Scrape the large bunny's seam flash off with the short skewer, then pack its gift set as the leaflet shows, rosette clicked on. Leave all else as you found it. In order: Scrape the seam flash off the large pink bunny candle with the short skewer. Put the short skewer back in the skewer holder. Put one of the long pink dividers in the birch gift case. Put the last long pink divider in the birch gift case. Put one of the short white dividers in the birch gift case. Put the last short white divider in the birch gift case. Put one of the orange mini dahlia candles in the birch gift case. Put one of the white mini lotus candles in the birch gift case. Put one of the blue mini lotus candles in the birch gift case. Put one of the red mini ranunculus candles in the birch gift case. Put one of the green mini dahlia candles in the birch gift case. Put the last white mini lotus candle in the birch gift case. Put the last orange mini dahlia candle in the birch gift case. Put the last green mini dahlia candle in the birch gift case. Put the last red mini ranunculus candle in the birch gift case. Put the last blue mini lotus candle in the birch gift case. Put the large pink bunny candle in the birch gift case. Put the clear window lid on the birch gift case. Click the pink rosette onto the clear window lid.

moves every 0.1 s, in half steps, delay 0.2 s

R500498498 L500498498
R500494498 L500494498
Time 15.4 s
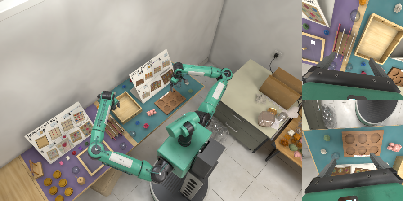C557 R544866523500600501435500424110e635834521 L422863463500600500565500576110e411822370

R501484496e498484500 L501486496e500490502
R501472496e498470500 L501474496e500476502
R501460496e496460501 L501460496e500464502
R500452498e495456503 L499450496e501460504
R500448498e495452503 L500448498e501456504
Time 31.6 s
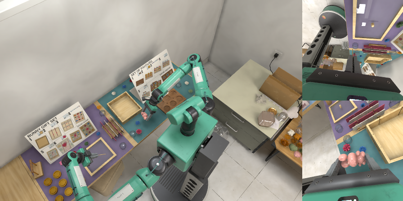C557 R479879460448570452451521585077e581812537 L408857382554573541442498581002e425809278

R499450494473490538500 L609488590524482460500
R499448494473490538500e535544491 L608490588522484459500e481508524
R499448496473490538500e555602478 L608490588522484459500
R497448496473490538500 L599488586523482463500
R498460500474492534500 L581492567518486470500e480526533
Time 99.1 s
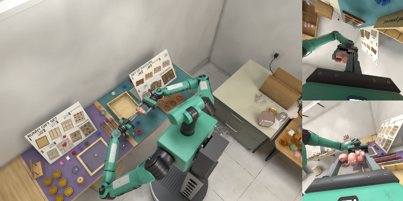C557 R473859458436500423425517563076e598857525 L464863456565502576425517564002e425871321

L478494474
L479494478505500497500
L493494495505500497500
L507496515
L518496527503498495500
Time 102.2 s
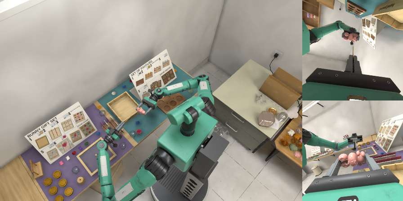C557 R473859458435500424425517564076e598857525 L445850434563491577425517564002e431869302

L544508497
L567512496
L577512496
L567510496
L551508498
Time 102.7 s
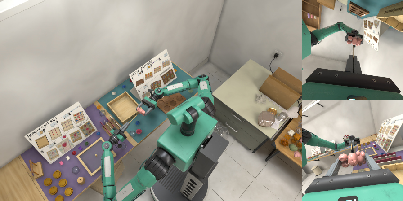C557 R473859458436500424425517563076e598857525 L459853434563491577425517563002e434871299

L534504507
L526500515
L521500520
L521500520
L521498520
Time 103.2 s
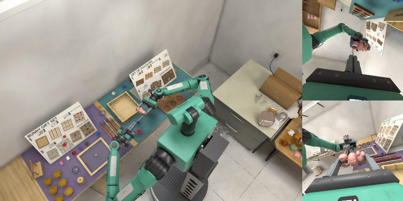C557 R473859458435500424425517564076e598857525 L467854437563491577425517564002e435873302

L519498521
L513498512
L505498503
hold
hold
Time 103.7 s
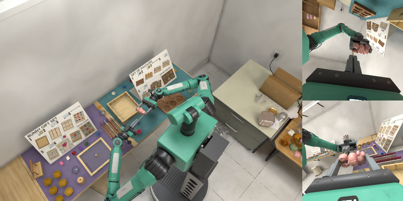C557 R473859458436500424425517563076e598857525 L470854441563491577425517564002e434875306

hold
L507500513
L512502526
L513502532
L511502532
L511500532
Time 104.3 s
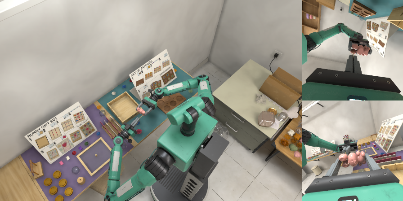C557 R473859458435500424425517564076e598857525 L472855446563490577425517564002e433877311

L510500529
L500498510
L488496490
L479496478
L476496474502500500500
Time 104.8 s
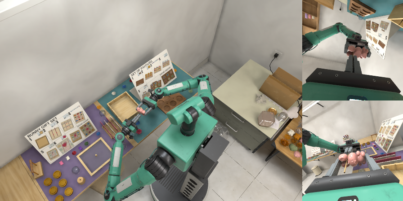C557 R473859458435500424425517564076e598857525 L471855450563491577425517564002e432878316

L478494474504500497500
L483496477
L499498494502500498500
L515498513504500497500
L523496524504500497500
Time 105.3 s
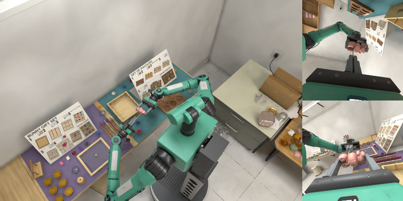C557 R473859458436500424425517563076e598857525 L467854446563488577425517564002e434877311

L523496524504498497500
L523496524
L521496520504500497500
L505496503504500497500
L489496484504500497500
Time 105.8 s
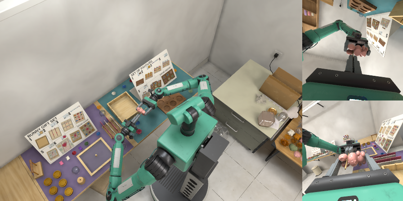C557 R473859458436499424425517563076e599857525 L472854452562486577425517564002e435881318

L480496473504500497500
L478494472504498497500
L478496472504498497500
L480496472505500497500
L479498470e507494474
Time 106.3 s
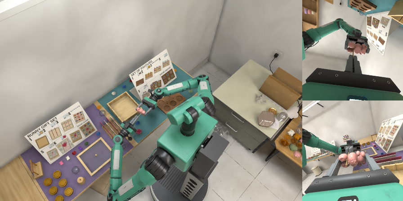C557 R473859458435500424425517563076e598857525 L467854446561483577425517564002e437881313

L479500468e500488469
L476500462e501486465
L469498459e505486466
L465494470e499486478
L460492486498500500500e492490493
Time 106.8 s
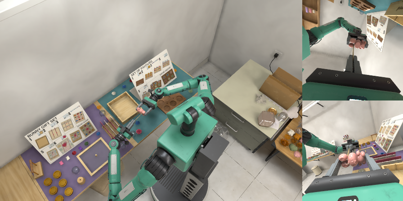C557 R473859458435500424425517564076e598857525 L460854437561481577425517564002e439878304

L449484492
L439482490
L447482491e495498507
L464488493e505512513
L483494495e506512511
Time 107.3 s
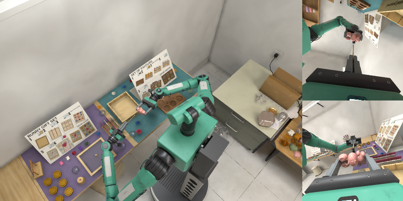C557 R473859458435500424425517564076e598857525 L447850434561482577425518564002e437875303

hold
L502498500
hold
hold
R512500500510496498500
R525504503520490496500
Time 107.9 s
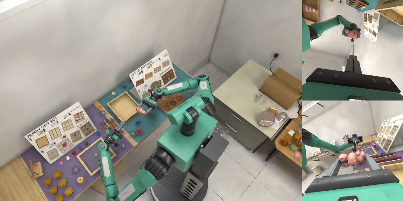C557 R473859458435500424425517564076e598857525 L445850434561482577425518564002e437877304

R536506505530484496500
R542508506536480495500
R536518505540478494500
R525532503540478494500
R515542501540478494500
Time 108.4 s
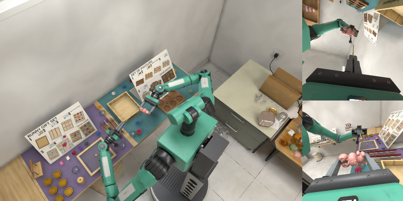C557 R482863460449527418415503553076e600844530 L445850434561482577425517564002e437877304

R511548502540480494500
R509550502542480493500
R509550502542480493500e456470513
R509548502542478493500
R509548504540478494500
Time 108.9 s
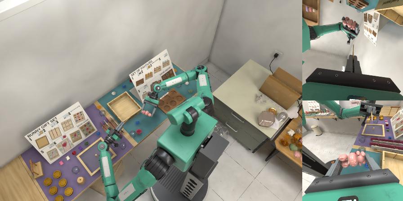C557 R484876461467558426407491535076e591837534 L445850434561482577425518564002e437877304

R509548504539478492500
R508548507542480493500
R508546507542480493500
R508546507540480494500
R508546507540478494500
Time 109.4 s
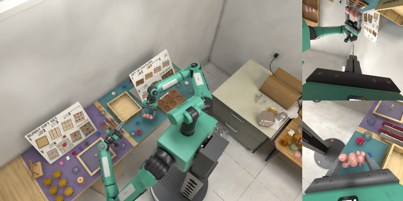C557 R486889462484584448401488512076e578832535 L445850434561482577425518564002e437877304

R508544507540478494500
R508544509540480494500
R506544509540480494500
R506542509540480494500
R506538509538480494500e434488485
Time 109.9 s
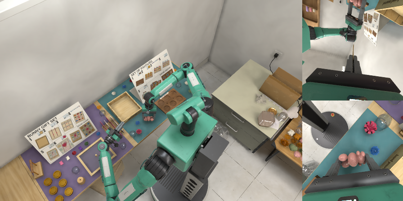C557 R487902465496598479401494489076e563830533 L445850434561482577425518564002e437877304

R506530507532484495500e446492487
R505520505522488497500
R505510503512494498500
R502502502504498499500
hold
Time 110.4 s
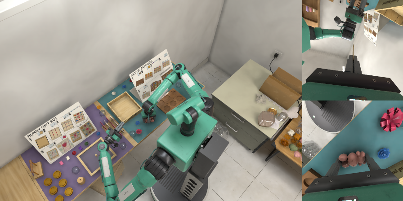C557 R488908466501600500403501478076e551829530 L445850434561482577425518564002e438877304

hold
R502498500500500500524
hold
hold
hold
hold
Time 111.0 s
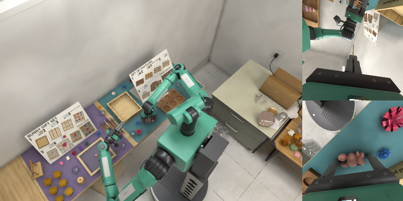C557 R488908466501600500403500477100e551829530 L445850434561482577425518564002e438877304

hold
R502490500
R502478500
R504460499
R504452499500504500500
R502462500500522500500
R502480500500542500466
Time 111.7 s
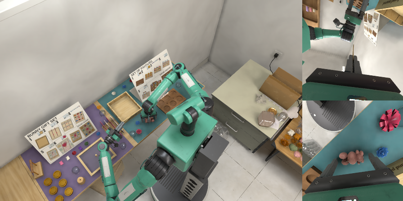C557 R488902466500600500403500478100e551826531 L445850434561482577425518564002e438877304

R502490500500554500500 L502498500
R502490500500556500500
R502488500500556500500
R502488498500556500500
R502490498502556500500e498500500
